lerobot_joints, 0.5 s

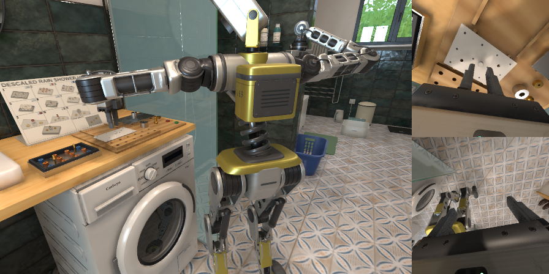R joints 149 88 -110 133 -60 116 -128, 241 -329 1130, 0 0 -100, 0 -100 0, 110. L joints -46 83 46 97 85 -91 62, 331 533 952, 0 0 -100, 87 -49 0, 26. Torso joints 430. Base. Camera -689 356 1257, 90 -23 -37, -25 -97 -2
{"right_j1.pos": 148.7, "right_j2.pos": 88.3, "right_j3.pos": -109.9, "right_j4.pos": 133.5, "right_j5.pos": -60.0, "right_j6.pos": 115.9, "right_j7.pos": -128.1, "right_grip.pos": 100, "left_j1.pos": -45.6, "left_j2.pos": 82.5, "left_j3.pos": 46.4, "left_j4.pos": 96.6, "left_j5.pos": 84.9, "left_j6.pos": -91.2, "left_j7.pos": 62.2, "left_grip.pos": 24, "t1.pos": 430.1, "forward.pos": 0.0, "left.pos": 0.0, "turn_left.pos": 0.0}

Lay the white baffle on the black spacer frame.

{"right_j1.pos": 148.7, "right_j2.pos": 88.4, "right_j3.pos": -109.9, "right_j4.pos": 133.5, "right_j5.pos": -60.0, "right_j6.pos": 115.9, "right_j7.pos": -128.1, "right_grip.pos": 100, "left_j1.pos": -47.0, "left_j2.pos": 82.9, "left_j3.pos": 42.2, "left_j4.pos": 96.2, "left_j5.pos": 84.6, "left_j6.pos": -85.6, "left_j7.pos": 62.5, "left_grip.pos": 24, "t1.pos": 430.1, "forward.pos": 0.0, "left.pos": 0.0, "turn_left.pos": 0.0}
